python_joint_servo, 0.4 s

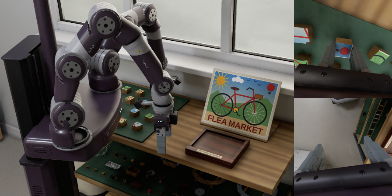R joints -22 12 19 121 0 29 22, 342 -73 251, 0 0 -100, 0 100 0, 94. L joints 66 47 29 91 -2 12 102, 210 529 49, -1 0 -100, -23 -97 0, 35. Torso joints 758. Base. Camera 585 -1274 1085, -21 85 -48, 98 21 -6
right.servo_j([-0.384, 0.205, 0.333, 2.104, 0.000, 0.500, 0.384])
right.gripper.move(0.094)
left.servo_j([1.152, 0.829, 0.511, 1.592, -0.028, 0.211, 1.787])
left.gripper.move(0.035)
torso.move(0.758)
base.move(0.000, 0.000, 0.000)

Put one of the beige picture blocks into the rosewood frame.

right.servo_j([-0.384, 0.206, 0.333, 2.103, 0.000, 0.501, 0.384])
left.servo_j([1.028, 0.679, 0.517, 1.718, -0.026, 0.232, 1.487])
left.gripper.move(0.027)
